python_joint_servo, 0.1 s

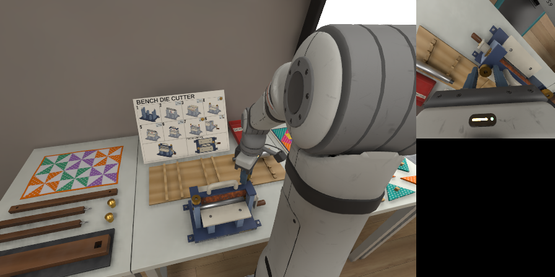R joints 14 5 129 0 46 -58, 416 -87 972, 0 0 -100, -70 71 -1, 35. Torso joints 458. Base. Camera 7 132 1500, 76 -16 -63, -21 -98 0
arm.servo_j([0.239, 0.084, 2.249, -0.001, 0.803, -1.018])
arm.gripper.move(0.035)
torso.move(0.458)
base.move(0.000, 0.000, 0.000)

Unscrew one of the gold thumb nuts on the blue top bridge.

arm.servo_j([0.240, 0.083, 2.249, 0.002, 0.803, -0.482])
